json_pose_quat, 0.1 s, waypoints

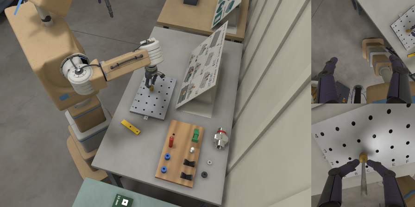R 402 -163 80, 0 0 -100, -93 -37 0, 17, tips 0 -17 146, 0 16 147. L 347 219 396, 0 0 -100, 0 -100 0, 126, tips 0 75 146, 0 -74 147. Base. Camera -55 -905 1207, 30 46 -84, 84 -55 0
{"right": {"position": [0.402, -0.163, 0.080], "rotation": [0.002, 0.828, -0.560, -0.001], "gripper": 0.017, "thumb": [0.000, -0.017, 0.146], "index": [0.000, 0.016, 0.147]}, "left": {"position": [0.347, 0.219, 0.396], "rotation": [0.000, 1.000, 0.000, -0.001], "gripper": 0.126, "thumb": [0.000, 0.075, 0.146], "index": [0.000, -0.074, 0.147]}, "base": [0.000, 0.000, 0.000]}

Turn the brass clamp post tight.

{"right": {"rotation": [0.003, 0.994, -0.106, -0.001], "index": [0.000, 0.017, 0.147]}, "left": {"rotation": [0.000, 1.000, 0.000, 0.000]}}
